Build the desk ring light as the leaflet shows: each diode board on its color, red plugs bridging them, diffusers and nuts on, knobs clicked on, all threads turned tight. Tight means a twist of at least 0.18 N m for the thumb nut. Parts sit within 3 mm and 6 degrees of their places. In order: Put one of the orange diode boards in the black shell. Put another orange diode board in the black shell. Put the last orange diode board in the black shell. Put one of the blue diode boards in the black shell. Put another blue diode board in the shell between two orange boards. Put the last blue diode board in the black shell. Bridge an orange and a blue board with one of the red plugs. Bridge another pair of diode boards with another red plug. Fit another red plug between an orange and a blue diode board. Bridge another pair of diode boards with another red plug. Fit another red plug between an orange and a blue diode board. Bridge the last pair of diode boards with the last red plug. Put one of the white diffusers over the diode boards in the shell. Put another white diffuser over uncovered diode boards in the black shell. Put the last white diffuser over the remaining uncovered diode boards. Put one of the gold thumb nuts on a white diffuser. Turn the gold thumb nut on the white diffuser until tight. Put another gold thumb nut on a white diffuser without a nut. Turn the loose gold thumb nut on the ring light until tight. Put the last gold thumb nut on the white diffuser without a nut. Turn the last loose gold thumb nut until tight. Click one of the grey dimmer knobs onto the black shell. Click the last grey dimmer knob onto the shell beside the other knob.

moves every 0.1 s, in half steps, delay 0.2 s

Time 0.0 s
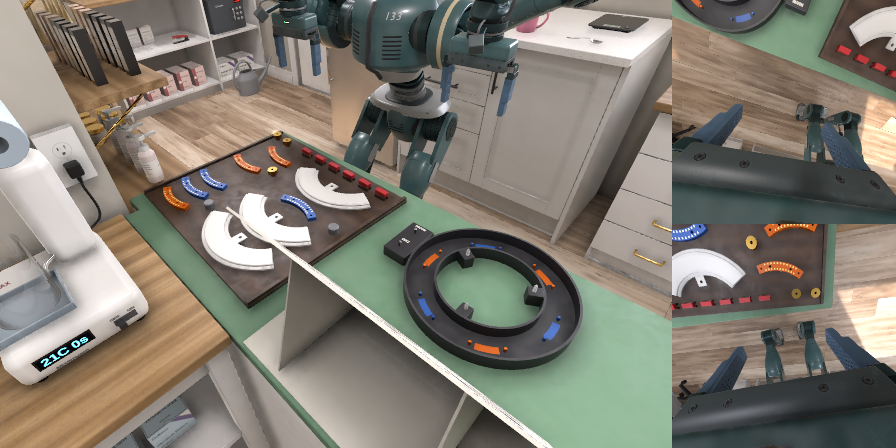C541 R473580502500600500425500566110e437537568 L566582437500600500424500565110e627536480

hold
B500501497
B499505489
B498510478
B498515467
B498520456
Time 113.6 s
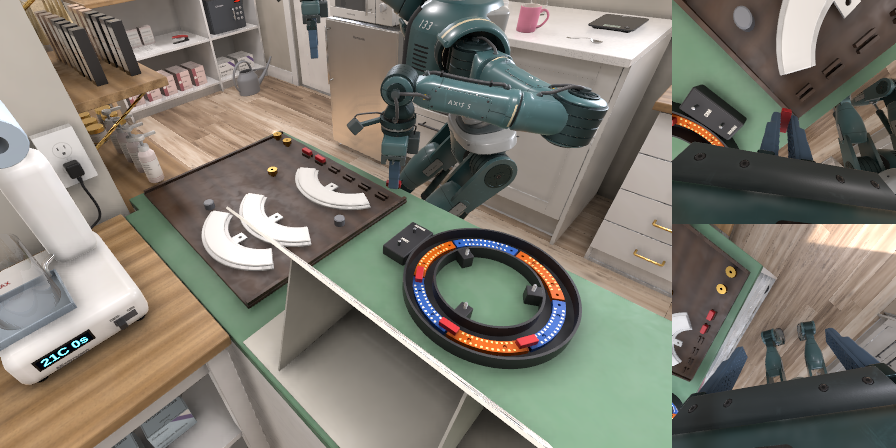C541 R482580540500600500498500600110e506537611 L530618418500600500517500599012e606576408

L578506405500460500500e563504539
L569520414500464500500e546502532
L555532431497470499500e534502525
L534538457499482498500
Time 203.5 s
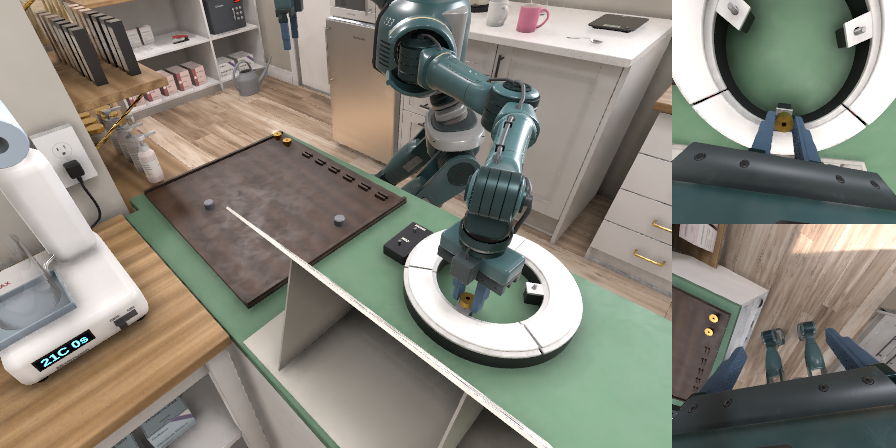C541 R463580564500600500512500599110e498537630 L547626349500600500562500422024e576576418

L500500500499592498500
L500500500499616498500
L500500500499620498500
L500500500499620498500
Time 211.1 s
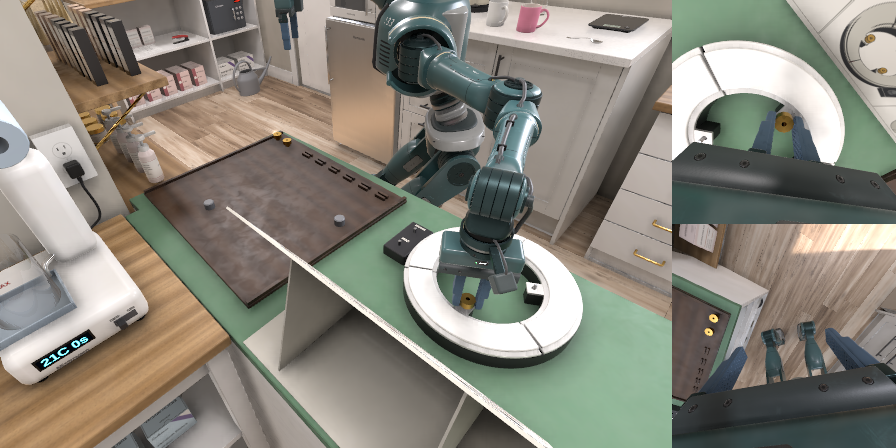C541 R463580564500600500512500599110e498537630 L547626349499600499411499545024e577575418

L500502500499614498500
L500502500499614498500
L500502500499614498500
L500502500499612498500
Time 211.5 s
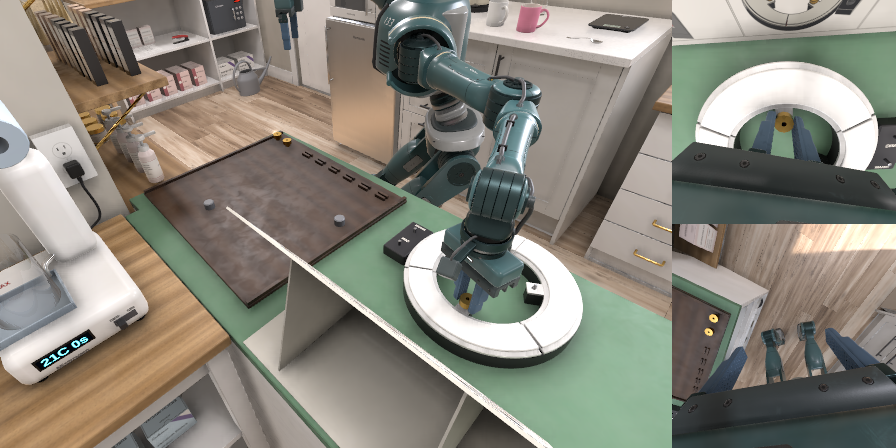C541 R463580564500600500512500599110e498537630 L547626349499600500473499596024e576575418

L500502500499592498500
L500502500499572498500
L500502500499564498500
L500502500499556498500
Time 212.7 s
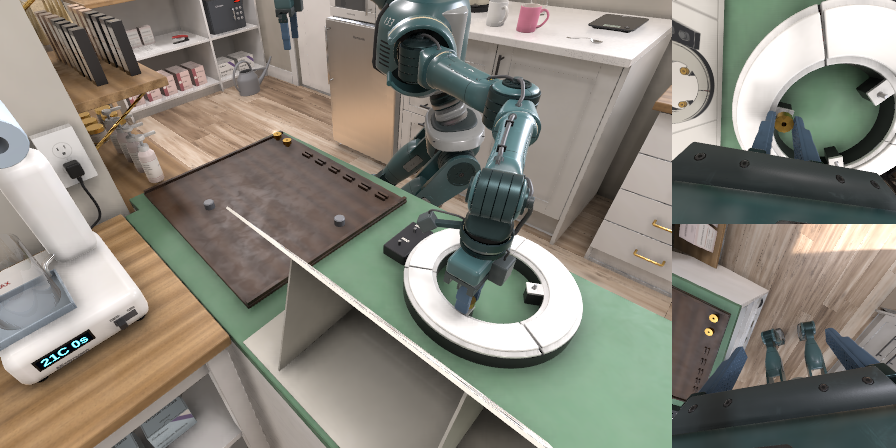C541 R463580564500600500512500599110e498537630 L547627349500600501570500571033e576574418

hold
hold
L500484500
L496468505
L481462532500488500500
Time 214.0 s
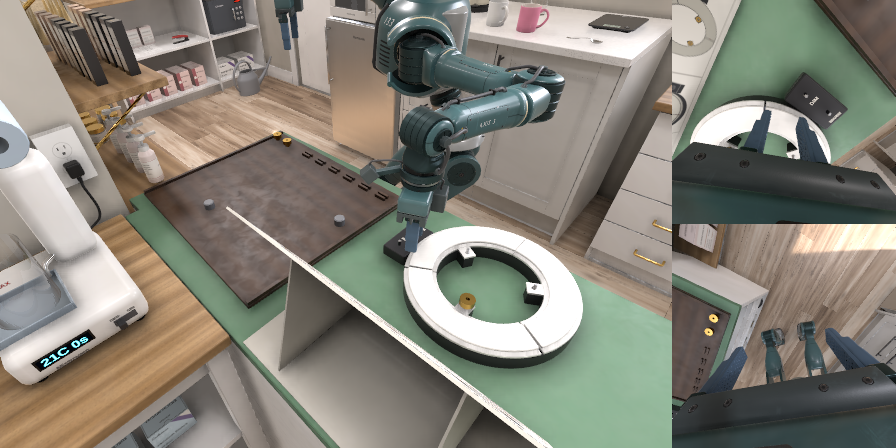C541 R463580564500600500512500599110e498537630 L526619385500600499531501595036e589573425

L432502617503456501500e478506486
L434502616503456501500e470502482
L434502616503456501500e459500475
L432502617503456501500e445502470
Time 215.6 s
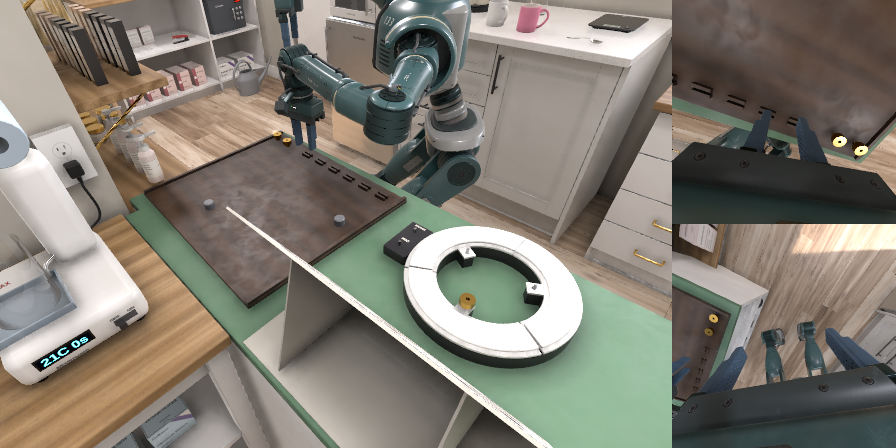C541 R463580564500600500512500599110e498537630 L471621481501600500418501557036e513576420

L446506591501466502500e410504567
L461508563501474502500
L477512537501484502500
L491510516
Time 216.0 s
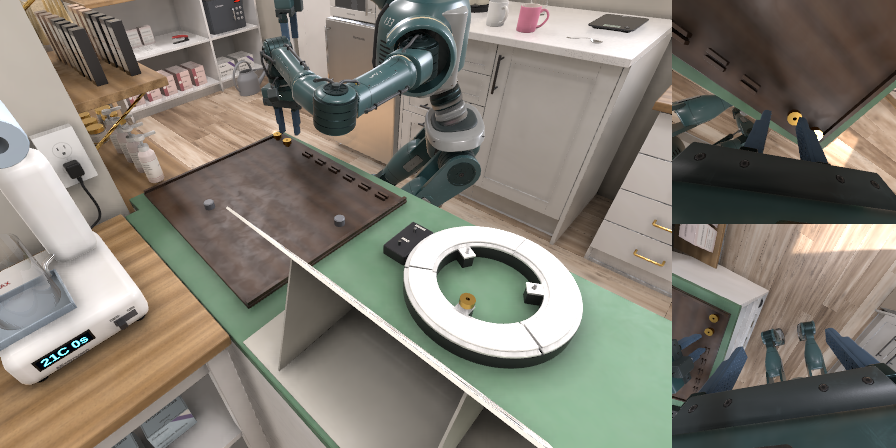C541 R463580564500600500512500599110e498537630 L459622501500600500406500534036e493577434

hold
L499500498500500500500
hold
hold
hold
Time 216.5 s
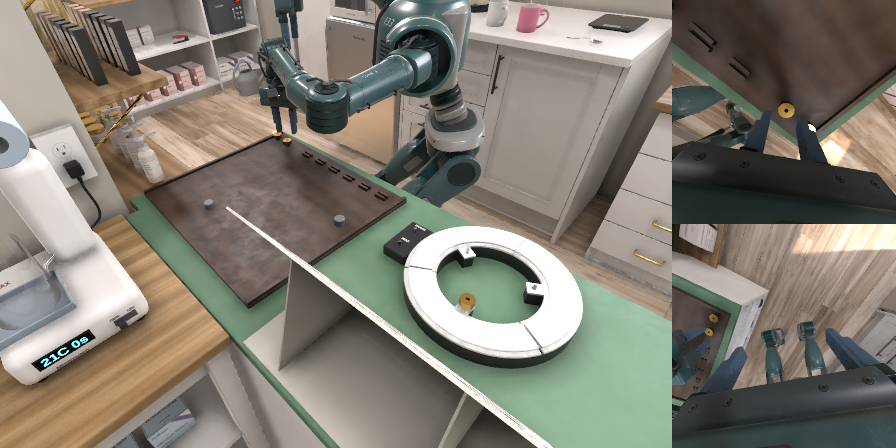C541 R463580564500600500512500599110e498537630 L459623502500600500405500532036e491578435

hold
L496508498500492500500
L495518496500484500500
L495526496500482500500
L496530498500486500500
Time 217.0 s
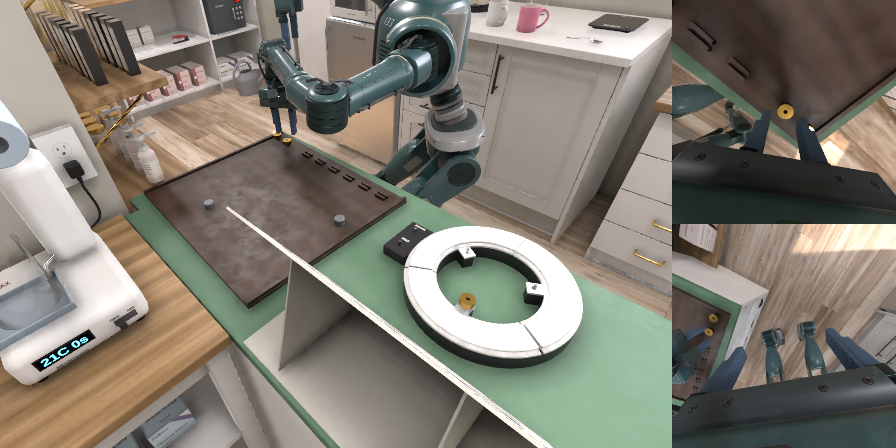C541 R463580564500600500512500599110e498537630 L458625502500600500404500527036e492578435

L499528498500492500500
L500524500500496500500
L501516502
L500508500
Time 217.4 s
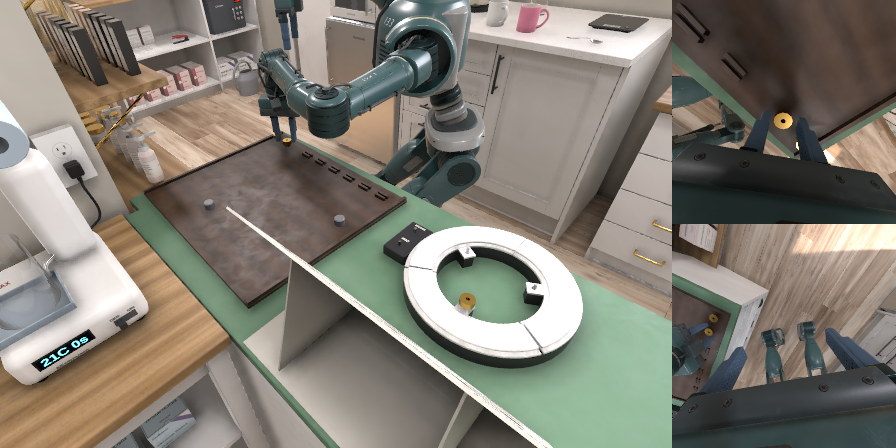C541 R463580564500600500512500599110e498537630 L458631502500600500402500520036e492581435

L500502500
hold
L500500500500500500464
hold
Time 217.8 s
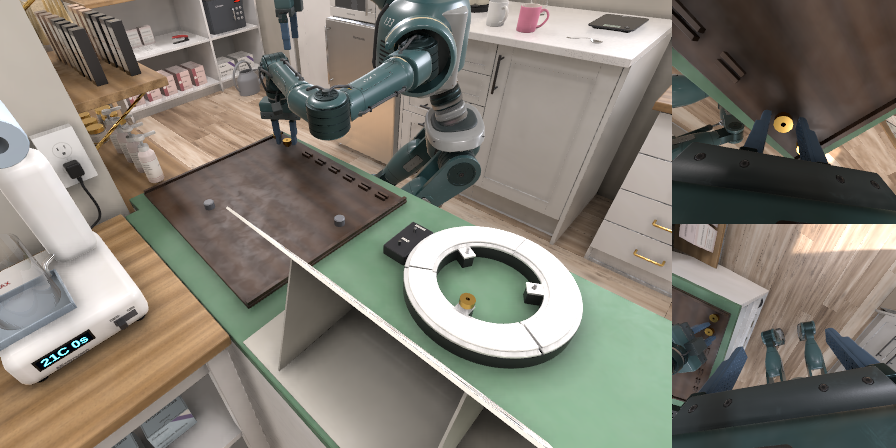C541 R463580564500600500512500599110e498537630 L458632502500600500402500520036e492581435

hold
hold
hold
hold
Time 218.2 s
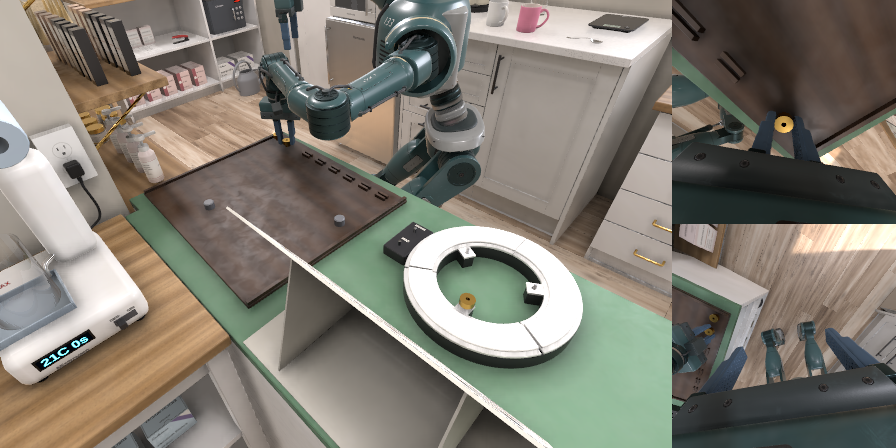C541 R463580564500600500512500599110e498537630 L457632502500600500402500520024e492581435

L500484500
L503468498
L511448485500492500500
L526438467500484500500
L549448440500470500500
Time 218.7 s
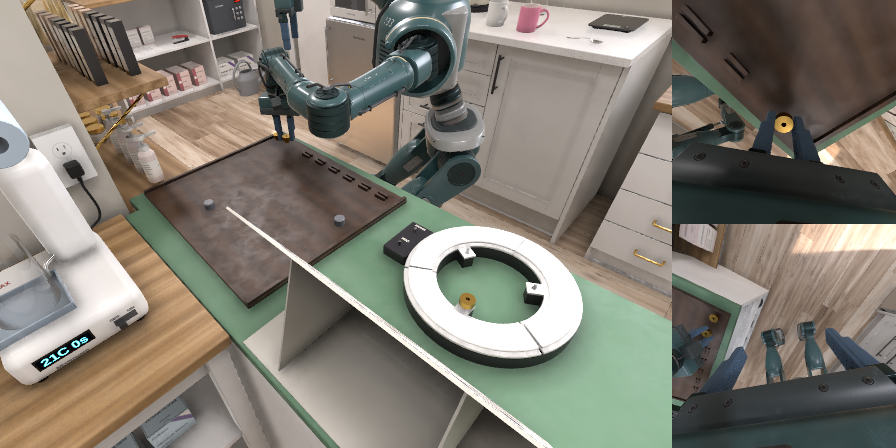C541 R463580564500600500512500599110e498537630 L459626500500600500402500518024e493579434

L569472416499458498500
L580488404499452498500
L582496400499450498500
L582498400499450498500
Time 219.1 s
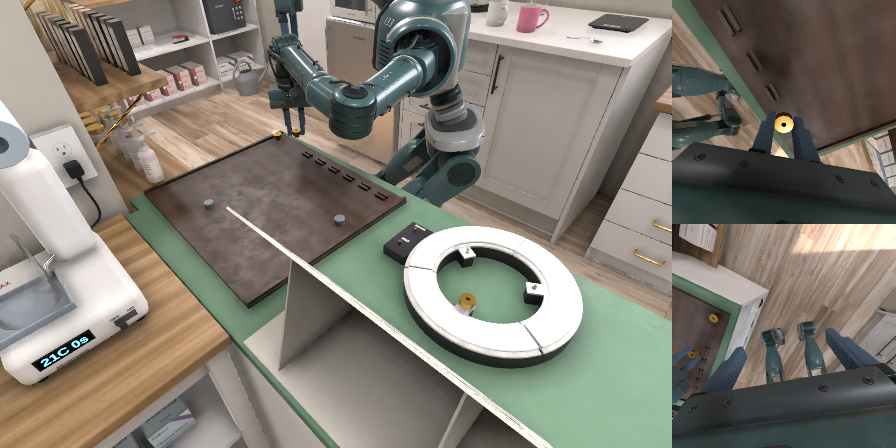C541 R463580564500600500512500599110e498537630 L471618484500600500400500491024e510576421

L582498400499450498500
L582498400500450500500
L580498401500450500500e663496497
L582498400499450498500
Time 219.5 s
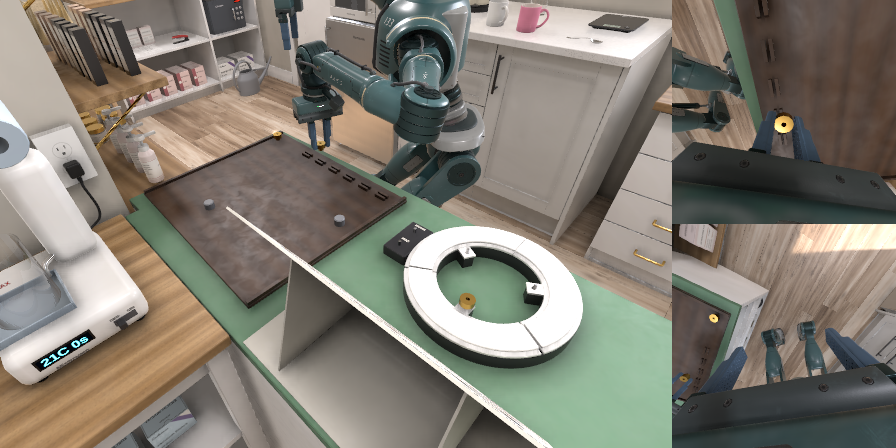C541 R463580564500600500512500599110e498537630 L488618463499600500410499456024e543573412

L582498400501450497500
L582498397499450498500
L581498398499450498500e627508554
L581498398499450498500e606510558
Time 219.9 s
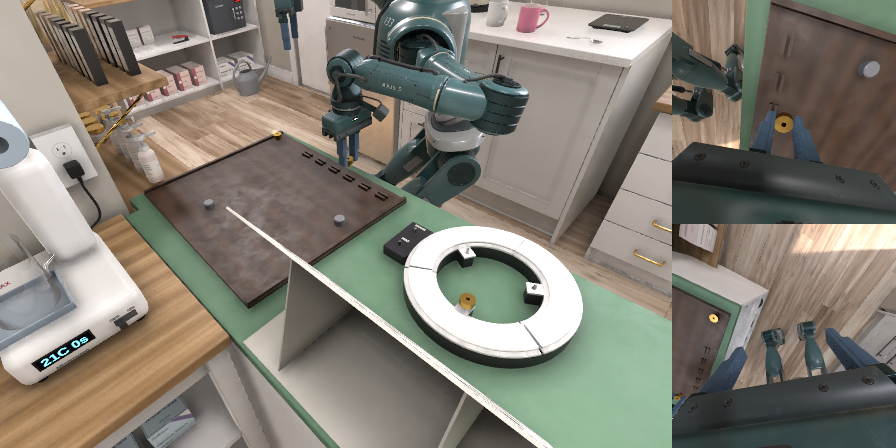C541 R463580564500600500512500599110e498537630 L506617442500600500432500426024e577573418

L580498397500450500500e588508558
L580496397497450499500e575502556
L581496396497450499500e558498550
L581498398499452498500e540500538
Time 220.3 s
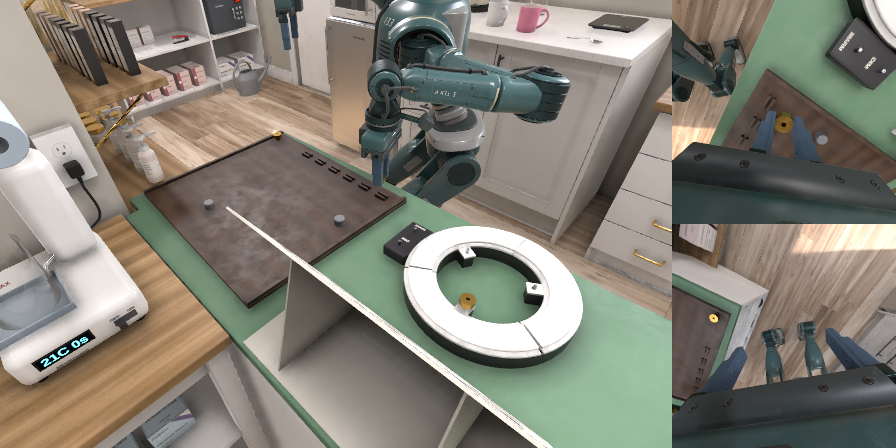C541 R463580564500600500512500599110e498537630 L523617420500600500464500407024e597574430

L580498397499450498500e524526525
L581496396497450499500e509558513
L580496397497450499500e497558502
L575498405499454498500e496520498
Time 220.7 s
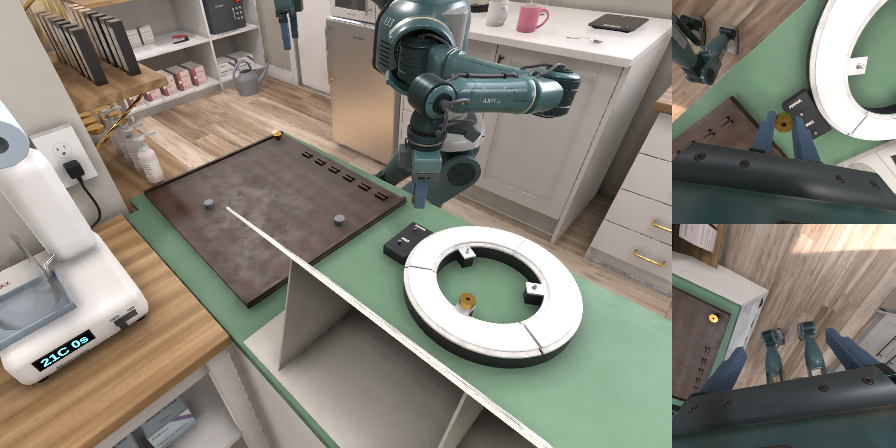C541 R463580564500600500512500599110e498538630 L540616399500600500499500400024e603580437

L564498417499460498500e497494495
L547496438499472498500e495490493
L528498459499482498500e492496491
L511500480e494500495
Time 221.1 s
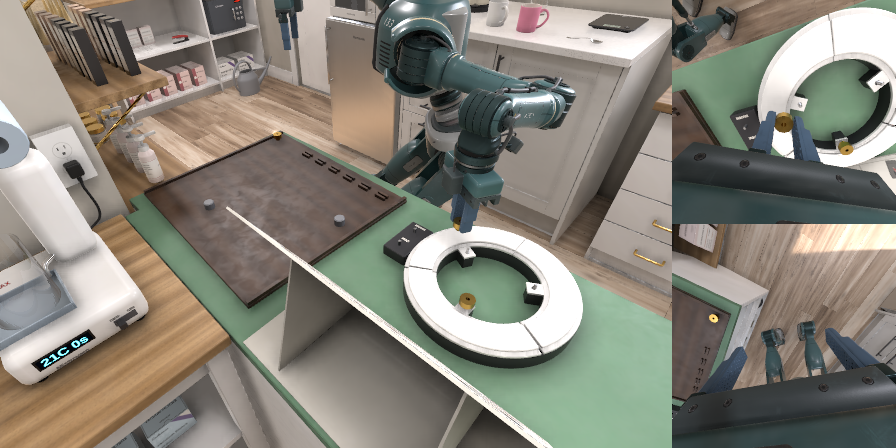C541 R463580564500600500512500599110e498538630 L554616382500600501528501404024e602582436

L501500494497498499500e500498500
L499500498
hold
hold
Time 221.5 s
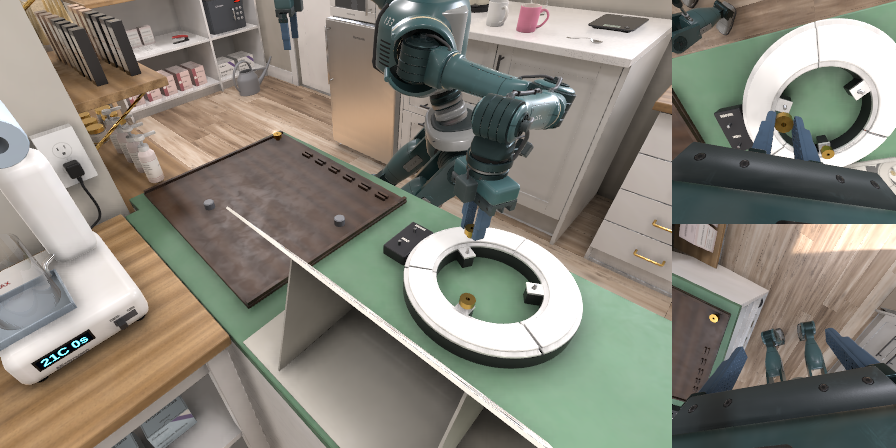C541 R463580564500600500512500599110e498538630 L556616380500600500532500405024e602582436

hold
hold
L500504500
L502508499502498499500
L502518499
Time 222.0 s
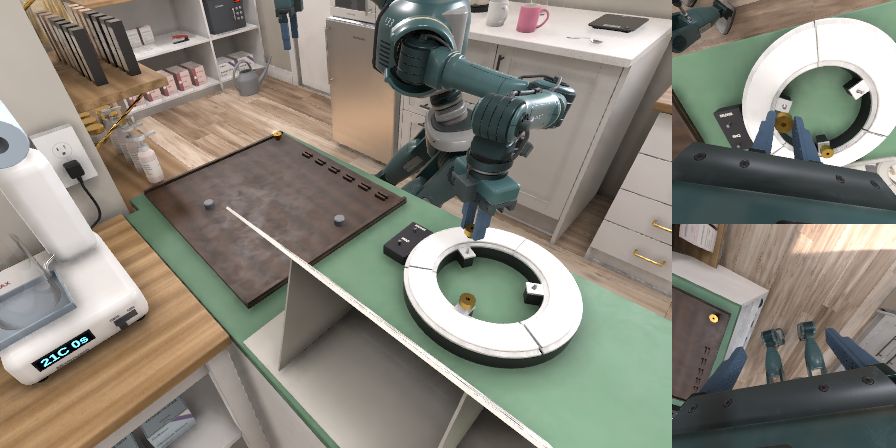C541 R463580564500600500512500599110e498537630 L556616380500600500531500405024e602582436

L500524500
L500530500
L500528500
L500522500e501518504
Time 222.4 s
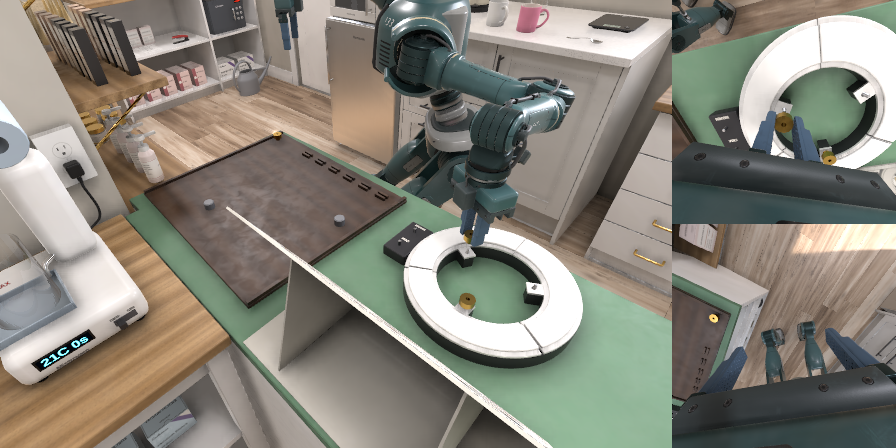C541 R463580564500600500512500599110e498537630 L556621379501600501532500405024e602584436

L500514500e501518504
L500512500e497524502
L500510500e496522501
L498506501
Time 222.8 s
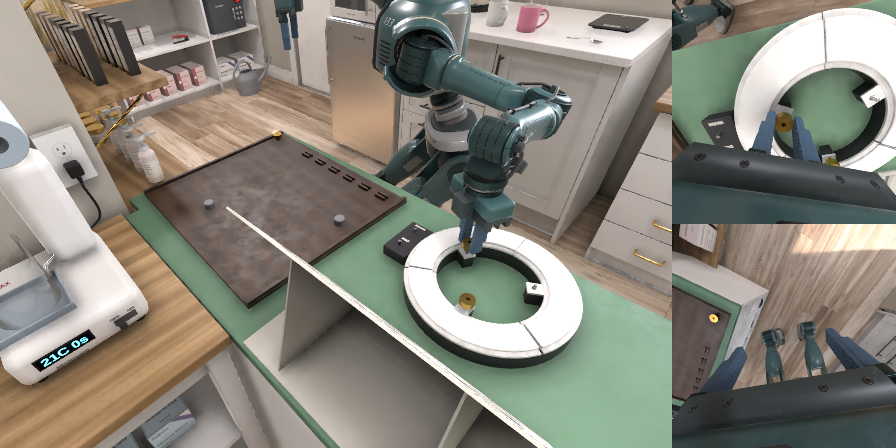C541 R463580564500600500512500599110e498537630 L556625380501600500532500405024e602588436

L498502501
hold
hold
L500502500500548500500e501502502
L500502500500598500500e501502502
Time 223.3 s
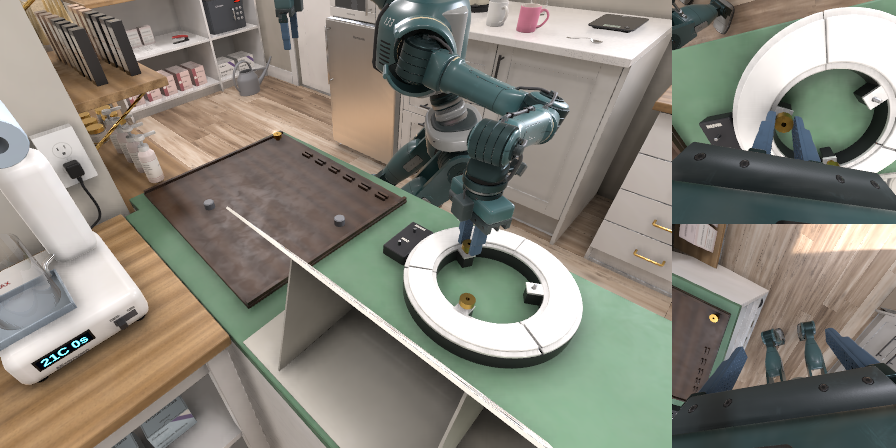C541 R463580564500600500512500599110e498537630 L556625380501600500532500405024e601589436

L498502501500620500500e497508499
L498502501500620500500e498508501
L498502501499620498500e498508501
L498502501499620498500e501504502
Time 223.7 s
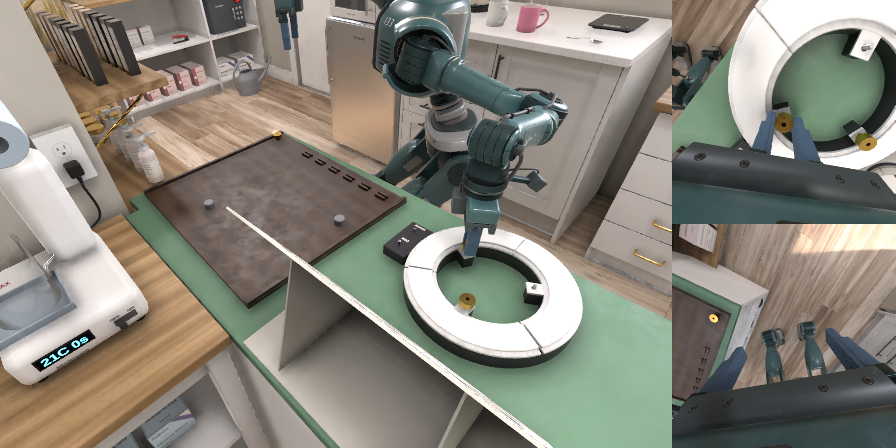C541 R463580564500600500512500599110e498537630 L556625379500600500458500409024e601590436

L498502501500620500500e501504502
L499502503500620500500e502504503
L499502503500622500500e498506501
L499502503502622499500e498506501
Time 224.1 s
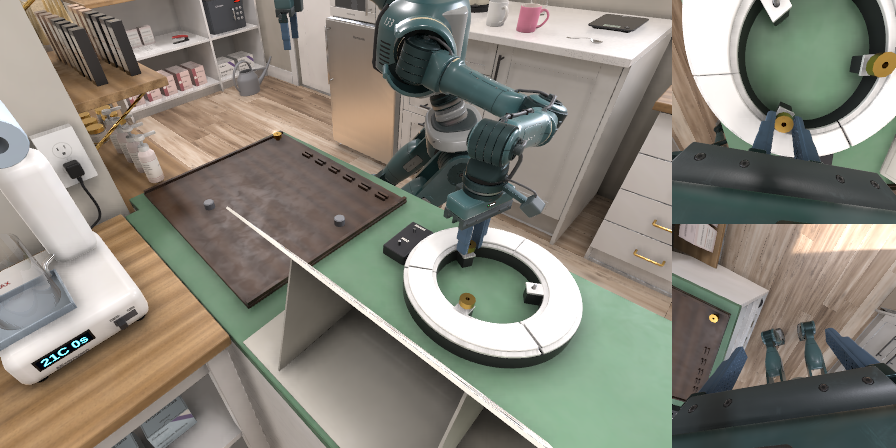C541 R463580564500600500512500599110e498538630 L556625379500600499403500474024e601591436

L501502502501620497500e497506499
L501502502499620498500e500504500
L501500502499620498500e500500500
L501500502501622497500e500500500
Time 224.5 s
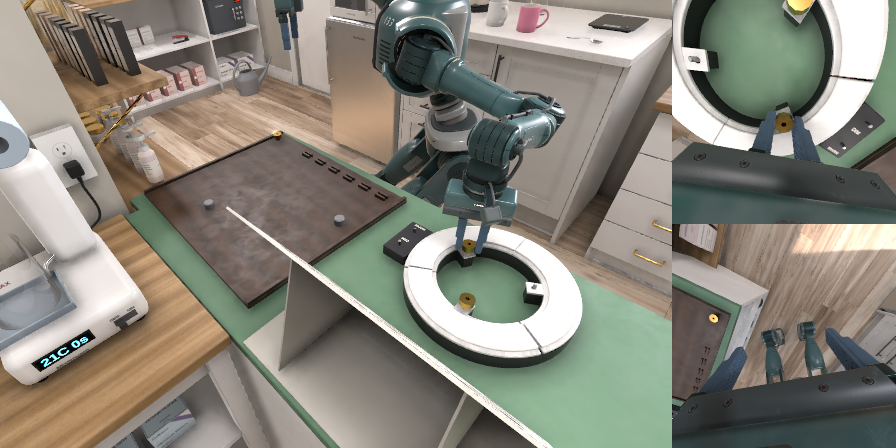C541 R463580564500600500512500599110e498537630 L556625379499600499418500558024e600592437

L503500501499620498500e500498500
L503500501499618498500e504496502
L503500501498620497500e504494502
L502500499498620497500e499498498
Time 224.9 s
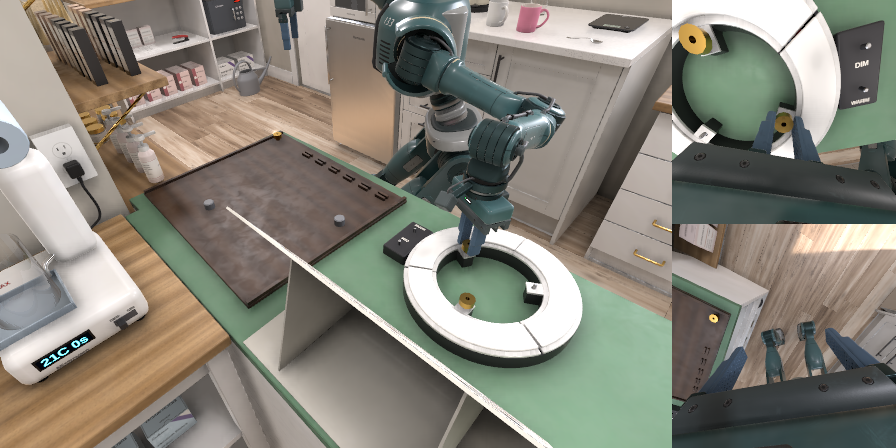C541 R463580564500600500513500599110e498537630 L556625380499600501503499600024e601592436

L502500499499618498500
L502500499497620499500e503494501
L502500499497620499500e504496502
L502500499499620498500e500500500
